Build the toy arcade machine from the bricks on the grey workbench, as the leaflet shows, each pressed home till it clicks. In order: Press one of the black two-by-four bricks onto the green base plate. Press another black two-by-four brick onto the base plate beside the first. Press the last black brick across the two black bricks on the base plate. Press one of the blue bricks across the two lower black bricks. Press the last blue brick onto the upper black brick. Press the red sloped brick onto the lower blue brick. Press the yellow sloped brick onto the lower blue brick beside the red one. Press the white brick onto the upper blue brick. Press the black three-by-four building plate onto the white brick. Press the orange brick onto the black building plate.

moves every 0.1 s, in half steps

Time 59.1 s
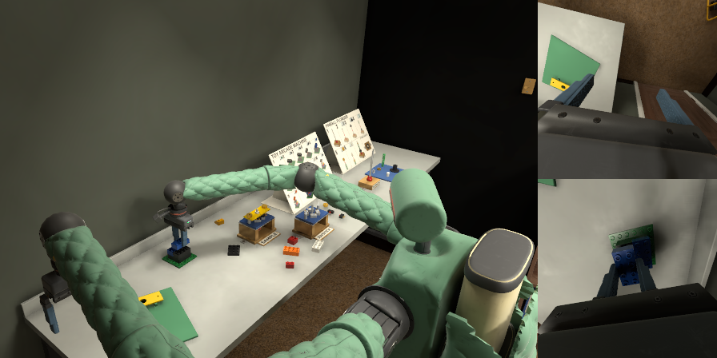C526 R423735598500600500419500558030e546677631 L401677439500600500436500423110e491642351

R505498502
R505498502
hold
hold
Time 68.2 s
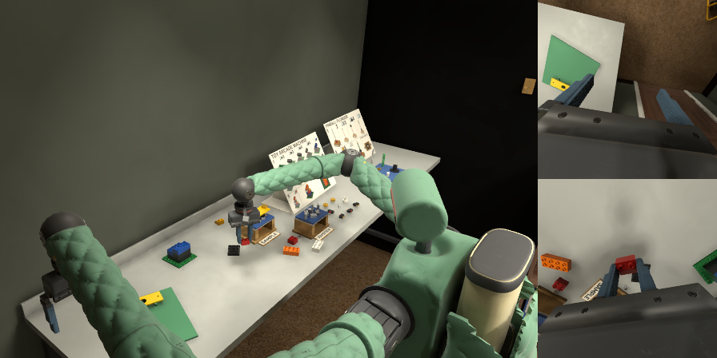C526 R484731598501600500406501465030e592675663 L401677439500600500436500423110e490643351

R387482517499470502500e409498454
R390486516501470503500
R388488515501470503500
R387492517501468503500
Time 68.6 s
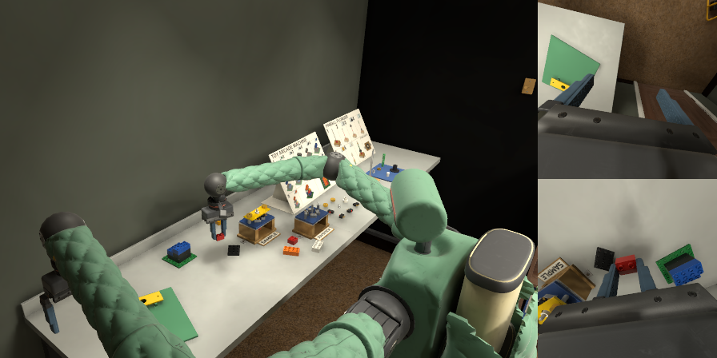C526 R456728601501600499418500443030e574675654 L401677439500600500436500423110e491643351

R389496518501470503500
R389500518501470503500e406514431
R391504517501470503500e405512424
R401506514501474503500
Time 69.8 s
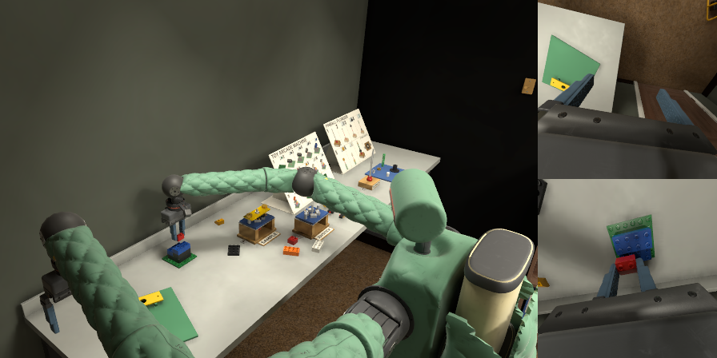C526 R419733607500600500442500419030e545681630 L401677439500600500436500423110e491643351

hold
R502508501
R500518500
R500524500
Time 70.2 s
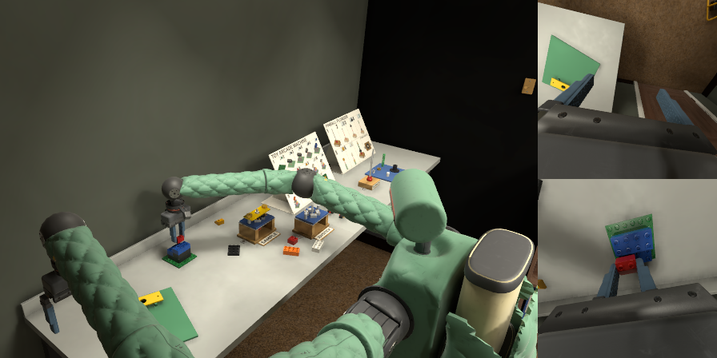C526 R419736607500600500441500419030e544683630 L401677439500600500436500423110e491643351

R503520499e487512485
R505516498e484514486
R503510497e487512485
R504508500e484516486
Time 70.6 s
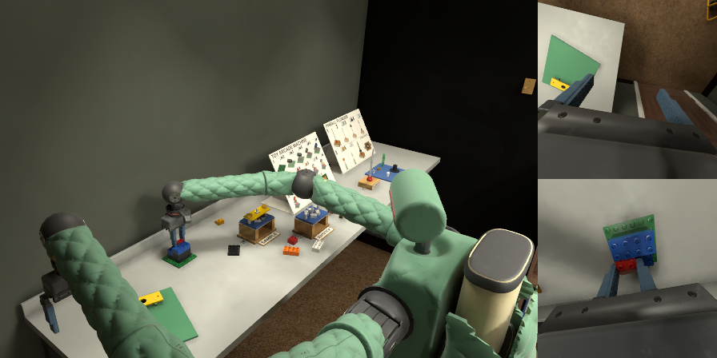C526 R419740606500600500441500419030e544684630 L401677439500600500436500423110e491643351

R505504502
R504502502
R503508499
R501518498
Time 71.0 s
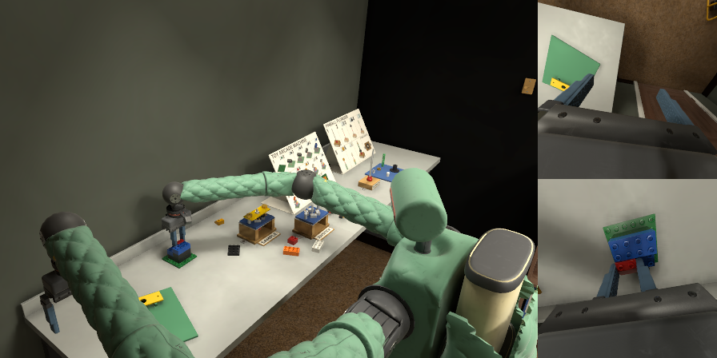C526 R419741607500600500441500419030e545685630 L401677439500600500436500423110e491642350

R502530501
R502526501
hold
hold
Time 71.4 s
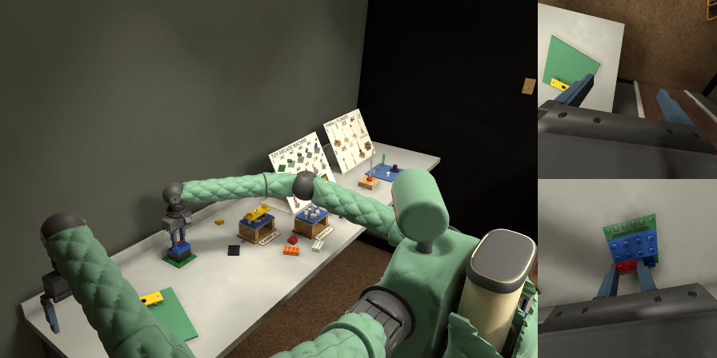C526 R419741607500600500441500419031e544686630 L401677438500600500436500423110e490642351

hold
R502514501
R502502501
R502498501
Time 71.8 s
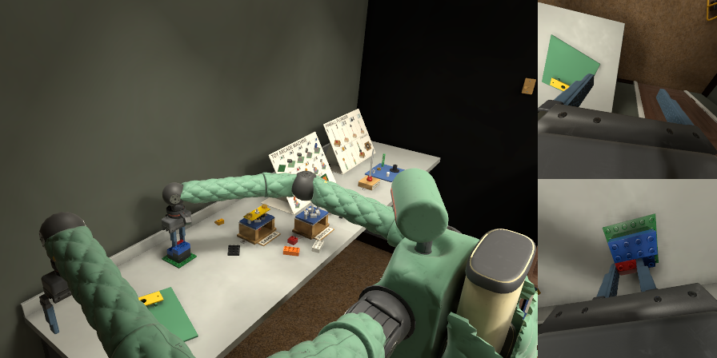C526 R419741607500600500441500419031e544686630 L401678439500600500436500423110e490642351

R503498499500500500510
hold
hold
hold
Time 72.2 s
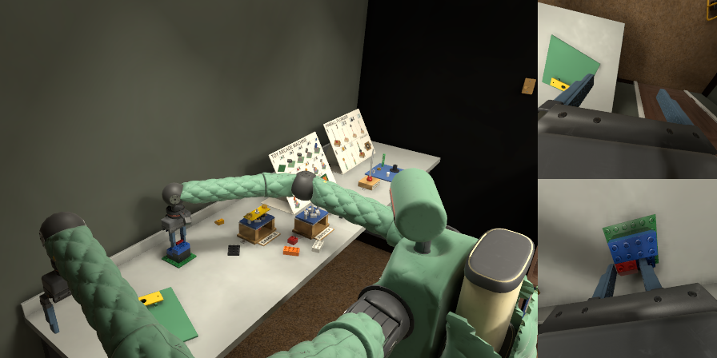C526 R419742607500600500441500419040e544686630 L401677439500600500436500423110e491642351

hold
hold
hold
R504496500
R504494500
R504494500
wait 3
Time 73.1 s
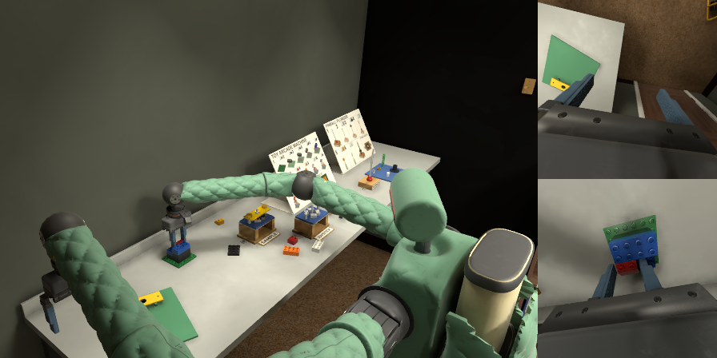C526 R419741606500600500441500419041e545685630 L401677439500600500436500423110e491642350

R504472500
R506446505500496500500e490478484
R517440525500484500500e502474496
R530456549500470500485e514488513
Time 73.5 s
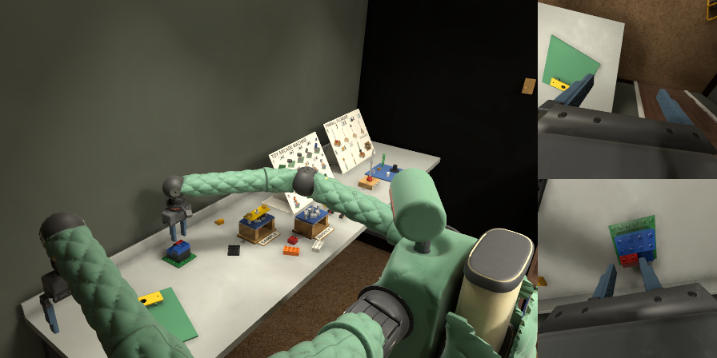C526 R420733608500600500446500416041e546681631 L401677439500600500436500423110e491643350

R537474563500462500500e521502523
R537488563500460500500e522508523
R537496563500460500500e522510523
R536498560500462500500e525510522
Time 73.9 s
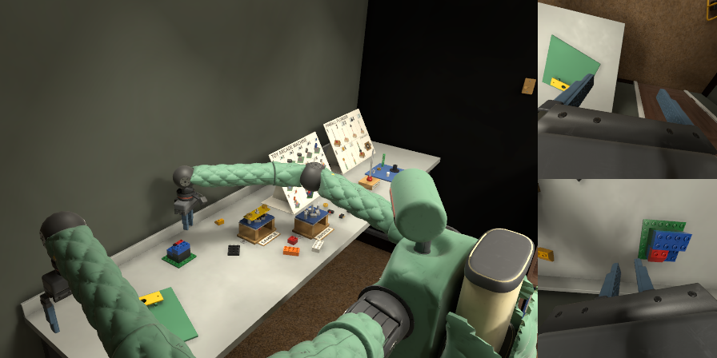C526 R427730620500600500468500405026e554680639 L401677439500600500436500423110e491643351

R537500559500462500500e523510522
R538500561500460500500
R539504564500460500500
R539508564500460500500
